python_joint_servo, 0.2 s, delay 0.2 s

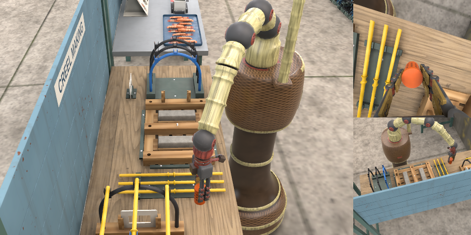R joints -61 54 27 58 0 40 42, 380 632 104, 0 1 -100, -31 95 1, 49. Torso joints 374. Base. Camera 532 1703 1324, -4 -79 -61, -100 4 1
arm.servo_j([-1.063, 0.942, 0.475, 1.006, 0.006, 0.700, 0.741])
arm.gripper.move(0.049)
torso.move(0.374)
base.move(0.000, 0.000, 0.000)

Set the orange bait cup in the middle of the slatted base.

arm.servo_j([-0.962, 0.749, 0.588, 1.222, 0.002, 0.574, 0.611])
arm.gripper.move(0.045)
